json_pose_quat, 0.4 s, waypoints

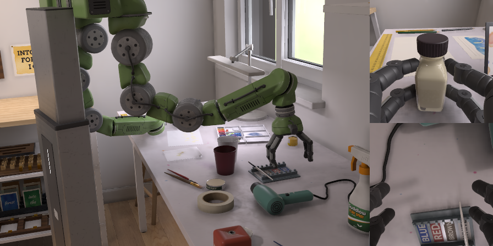R 467 -500 104, 9 -8 -99, -91 41 -11, 98, tips 18 -57 147, 18 57 147, -18 57 146, -18 -57 147. L 444 429 43, 44 88 -17, 90 -44 0, 26, tips 18 21 146, 18 -21 145, -18 -22 145, -18 23 146. Base. Camera -527 -1574 649, 48 84 -27, 86 -51 -5
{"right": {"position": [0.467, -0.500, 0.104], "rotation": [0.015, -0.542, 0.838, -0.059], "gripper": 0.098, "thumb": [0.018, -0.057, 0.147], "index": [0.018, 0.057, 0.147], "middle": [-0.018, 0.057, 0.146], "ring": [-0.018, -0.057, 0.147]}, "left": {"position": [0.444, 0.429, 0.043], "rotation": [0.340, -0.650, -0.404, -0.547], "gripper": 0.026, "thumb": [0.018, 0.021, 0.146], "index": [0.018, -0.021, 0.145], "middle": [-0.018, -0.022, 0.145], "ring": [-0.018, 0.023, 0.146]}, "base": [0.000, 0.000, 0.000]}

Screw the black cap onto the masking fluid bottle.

{"right": {"position": [0.439, -0.555, 0.093], "rotation": [-0.035, -0.575, 0.817, 0.016], "thumb": [0.018, -0.056, 0.146], "index": [0.018, 0.057, 0.146], "ring": [-0.018, -0.056, 0.146]}, "left": {"position": [0.443, 0.429, 0.042], "rotation": [0.338, -0.651, -0.406, -0.545], "gripper": 0.012, "thumb": [0.018, -0.012, 0.128], "index": [0.019, 0.023, 0.120], "middle": [-0.017, 0.024, 0.117], "ring": [-0.017, -0.024, 0.117]}}
